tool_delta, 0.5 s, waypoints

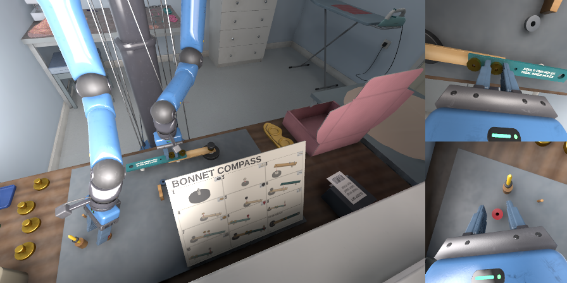R -315 618 170, -32 87 -38, -77 0 64, 45. L -140 623 473, 0 100 0, -95 0 -33, 25. Base. Camera 689, 3 75 66, 100 -4 0

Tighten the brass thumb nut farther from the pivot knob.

R500500500 L501500501499501511475 B500500500
